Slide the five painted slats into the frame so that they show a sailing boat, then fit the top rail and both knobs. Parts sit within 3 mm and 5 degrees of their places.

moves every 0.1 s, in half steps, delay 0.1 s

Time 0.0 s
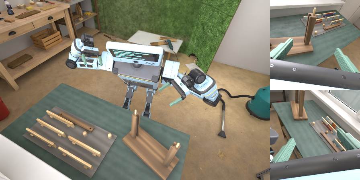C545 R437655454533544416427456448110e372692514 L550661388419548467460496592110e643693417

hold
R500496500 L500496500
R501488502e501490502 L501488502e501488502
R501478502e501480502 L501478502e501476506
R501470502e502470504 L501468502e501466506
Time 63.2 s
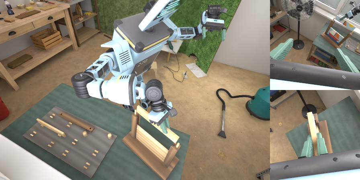C545 R544656332536588469433501426011e449618365 L627606463489548413401496510110e643639559

R499530503
R501520502500500500500
R502518499
R503514496
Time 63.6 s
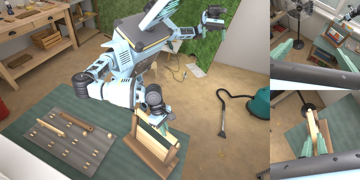C545 R544662332535588469432501426011e449618365 L627606463489548413401496510110e643639559

R503514496
R502516499
R500528500495500496500e492500502
R498544501492500493500
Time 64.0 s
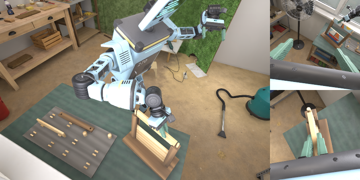C545 R545665332536588469432501426011e449619365 L627606463489548413401496510110e643639559

R498560501494500494500
R498570501e497508499
R498566501e504504498
R501550502e510498497
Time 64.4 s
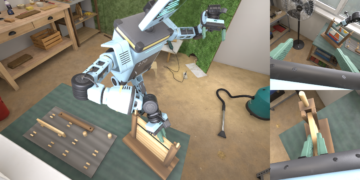C545 R544678332539586466432501426011e447621365 L627606463489548413401496510110e643639559

R501540502e510496497
R500526500
R497516499
hold
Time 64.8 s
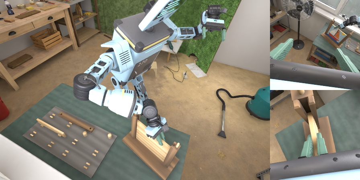C545 R544686332539586466432501426011e449621365 L627606463489548413401496510110e643639559

hold
hold
R500502500501500502521
hold
R500498500
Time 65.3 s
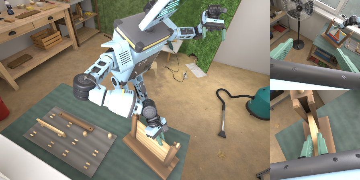C545 R544686332539586466432501426020e449621365 L627606463489548413401496510110e643639559

hold
hold
hold
R500474500
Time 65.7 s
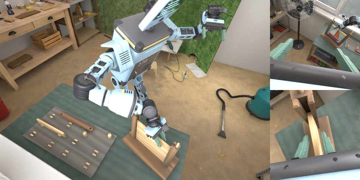C545 R544686332538586466432501426032e449621365 L627606463489548413401496510110e643639559

R499444498
R493424490
R479424482
R451450463
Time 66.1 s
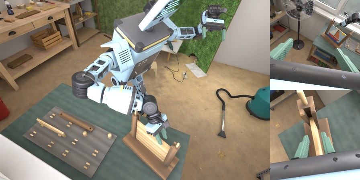C545 R543676331538586466432501426032e447618366 L627606463489548413401496510110e643639559

R424484455499498498500
R403512470499496498500
R395522499499496498500
R395528520499496498500
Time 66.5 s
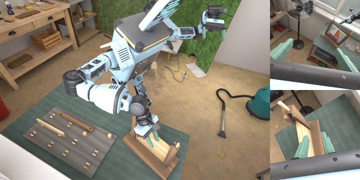C545 R529670324540585466434501425032e435621371 L627606463489548413401496510110e643639559

R397530528497494499500
R397532532497494499500
R397532532499494498500e421568585
R396532531499494498500e429560592
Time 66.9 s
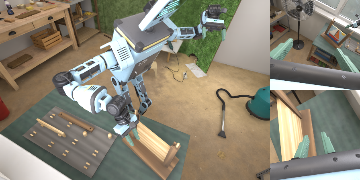C545 R506677329542584466436500423032e415636385 L627606463489548413401496510110e643639559

R396532531499494498500e440554596
R396532531499494498500e449554600
R399530531499494498500e460546599
R397532532499494498500e467538599
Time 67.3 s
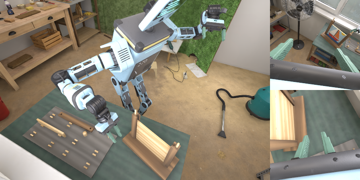C545 R484683336546582466440500420032e402648406 L627606463489548413401496510110e643639559

R397530532499494498500
R396530531499494498500
R398530530499494498500
R397532532499494498500
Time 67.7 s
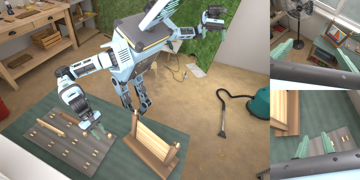C545 R462689342548581467443500418032e397656427 L627606463489548413401496510110e643639559

R399532531499494498500
R397530532499494498500
R399530531498494496500
R399530531498494496500
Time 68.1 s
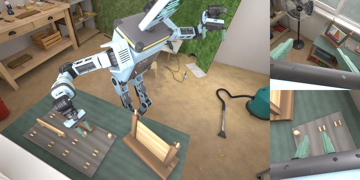C545 R440696349551580468447500415032e396660442 L627606463489548413401496510110e643639559

R399530531499494498500
R398530530499494498500
R398530530499494498500
R399530531497494499500
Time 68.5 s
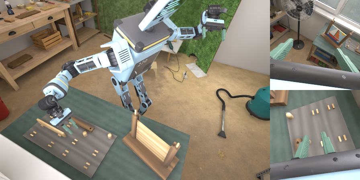C545 R418702355554578469450500413032e397662449 L627606463489548413401496510110e643639559

R399530531497494499500
R401528530498494496500
R409526528499494498500
R428522522499496498500
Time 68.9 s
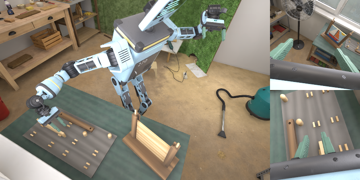C545 R396709362557576470454499411032e397662448 L627606463489548413401496510110e643639559

R449516516500496500500
R474508507
hold
hold
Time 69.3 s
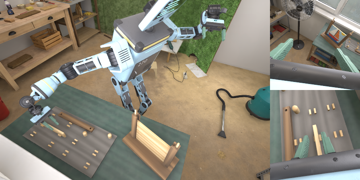C545 R384712365558576471457498410032e397661444 L627606463489548413401496510110e643639559

hold
R500522500
R500542500
R500552500
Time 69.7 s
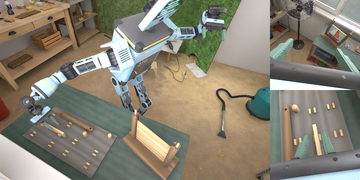C545 R384714365558576471457499410032e397661443 L627606463489548413401496510110e643639559

R500550500
R500544500
R499536498
R500522500
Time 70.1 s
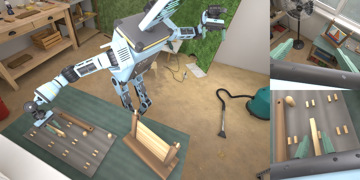C545 R384724365558576471457499410032e399666441 L627606463489548413401496510110e643639559

R500508500
hold
hold
R500500500500500500468
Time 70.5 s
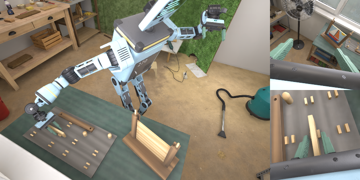C545 R384727365558576471457498410032e399667439 L627606463489548413401496510110e643639559

hold
hold
hold
hold
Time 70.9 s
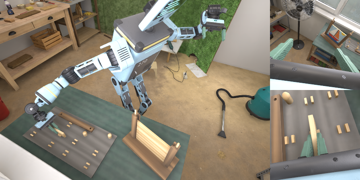C545 R384727365558576471457498410011e399667439 L627606463489548413401496510110e643639559

hold
R500484500
R500460500e496492514
R503432501
R506408499
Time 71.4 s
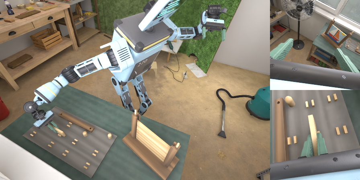C545 R384721365558576471456498410011e399666441 L627606463489548413401496510110e643639559

R522398495500502500500
R545406492500504500500
R568420487500504500500
R585436482500504500500
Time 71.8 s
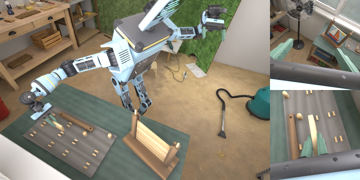C545 R391701364557577470455498411011e396659448 L627606463489548413401496510110e643639559

R595448479500506500500
R598454480500506500500
R598456480500506500500
R600456479500506500500
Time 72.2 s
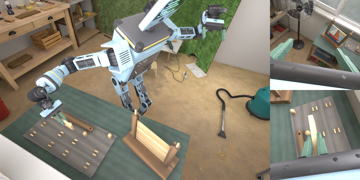C545 R411690360555577468451499413011e395656453 L627606463489548413401496510110e643639559

R600456476500506500500e496492484
R599456477500506500500e496492475
R600456479500508500500
R600454479500508500500
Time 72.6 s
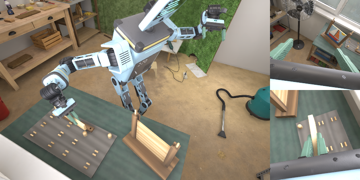C545 R433681355554577466447499415011e395654451 L627606463489548413401496510110e643639559

R600456479502506499500e500506445
R600456479503506501500e504506430
R599456477501506502500
R600454479500506500500
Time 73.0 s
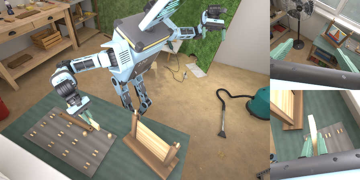C545 R455671351551578465443500418011e394653439 L627606463489548413401496510110e643639559

R600454479500508500500
R600454479500508500500
R600456479500506500500
R600456479500506500500
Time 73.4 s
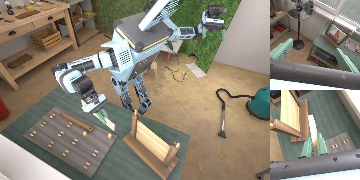C545 R476662347549579462439500421011e396646421 L627606463489548413401496510110e643639559

R601454480500508500500
R601454480500508500500
R601458478500506500500
R603462477502504499500
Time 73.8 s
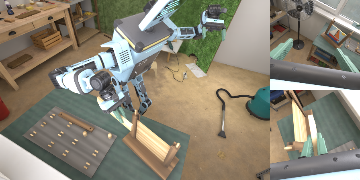C545 R498652343547579461435500424011e405638398 L627606463489548413401496510110e643639559

R603468477502504499500
R605476476500504500500
R607484475498504501500
R608492474
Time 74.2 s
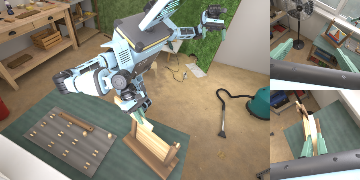C545 R520646338546580460433501426011e421628380 L627606463489548413401496510110e643639559

R606500473
R600506471
R577518479
R542530489
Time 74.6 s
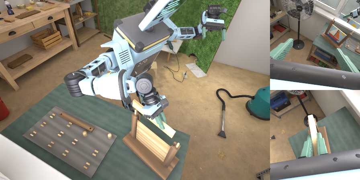C545 R542647332545580460433500426011e441619368 L627606463489548413401496510110e643639559

R512528496
R499514498
hold
hold
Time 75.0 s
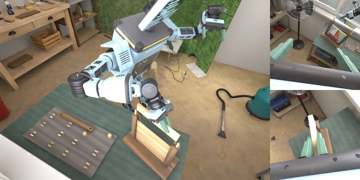C545 R545651331545579459433501426011e445619367 L627606463489548413401496510110e643639559

hold
R500520500
R498538501
R498542501
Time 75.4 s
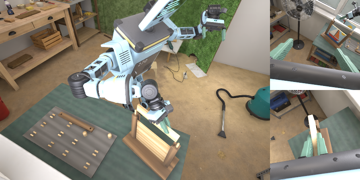C545 R546654331545580460433500426011e445619367 L627606463489548413401496510110e643639559

R500536500
R501530502e500496500
R500522500e498492501
R502514499
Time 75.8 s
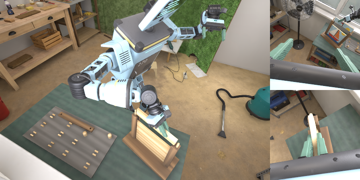C545 R546661331545579460433501426011e444621367 L627606463489548413401496510110e643639559

R503516496
R503514496
R502516499
R500526500498500496500
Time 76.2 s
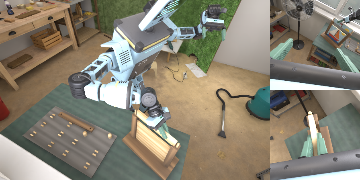C545 R546665331545580460433501426011e445620367 L627606463489548413401496510110e643639559

R499534503494500494500e490504503
R498534501495500496500e490502503
R498526501
R498524501
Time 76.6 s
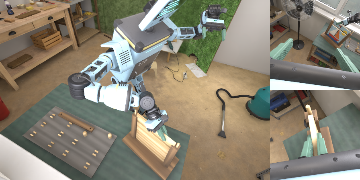C545 R546671331548577457433501426011e443621367 L627606463489548413401496510110e643639559

R501522502
R500514500
hold
R498502501500500500500
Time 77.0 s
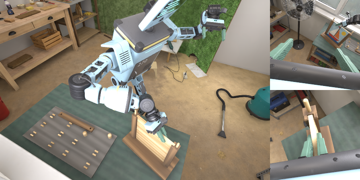C545 R546675331548577457433501426011e444622367 L627606463489548413401496510110e643639559

hold
R500502500
R500502500500500500521
hold
R500500500
hold
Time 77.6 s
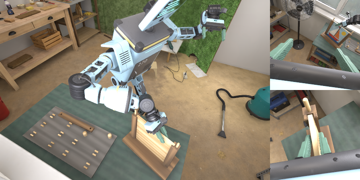C545 R546675331548577458433501426028e443622367 L627606463489548413401496510110e643639559

hold
hold
R500474500500500500520
R499448498
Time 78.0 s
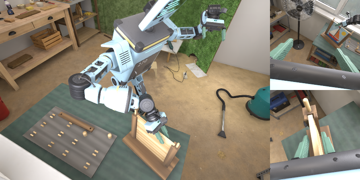C545 R546675331548577457433501426032e443622367 L627606463489548413401496510110e643639559

R494426492
R482424480
R460446458
R436476439
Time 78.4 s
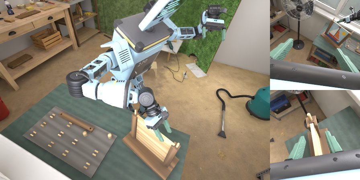C545 R544661329548577457433501426052e441619368 L627606463489548413401496510110e643639559

R415504448500498500500
R405522471
R404536506500496500500
R409542533500494500500
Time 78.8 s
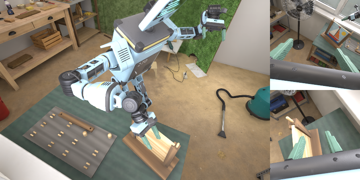C545 R527660319548577458433501425052e430624374 L627606463489548413401496510110e643639559

R414546546500492500500
R415548550500492500500e427554571
R415548552500494500500e431546580
R415548552500494500500e436546588 Le498496505
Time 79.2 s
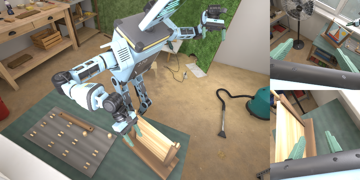C545 R508669328551576460437501422052e413636387 L627606463489548413401496510110e643639559

R415546552500494500500
R416546551500492500500
R416550554501492502500
R416548551501494502500e463528606
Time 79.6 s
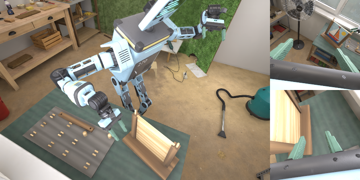C545 R490679339553576462441500419052e401646408 L627606463489548413401496510110e643638560

R416546551501494502500
R415546552500492500500
R415546552500492500500
R415548552503494501500
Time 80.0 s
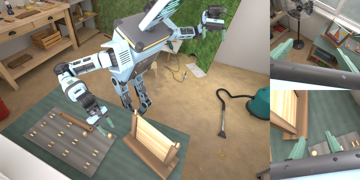C545 R472689350554576464445499416052e395652431 L627606463489548413401496510110e643639560

R417548553503492501500
R416548554500492500500
R416548554500492500500
R415546552500494500500
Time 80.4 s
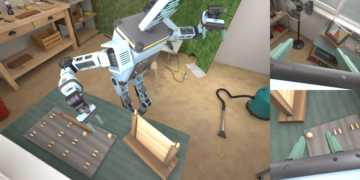C545 R454699361556576467449499414052e395656452 L627606463489548413401496510110e643639560

R416546551500494500500
R416546551500492500500
R420544550500492500500
R425542547501494502500
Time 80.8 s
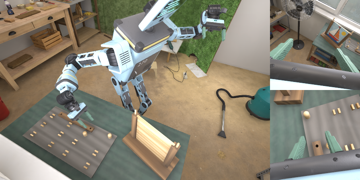C545 R435709372558575469453499412052e399658466 L627606463489548413401496510110e643639560

R441534538501494502500
R460522526
R480512513
R493504504
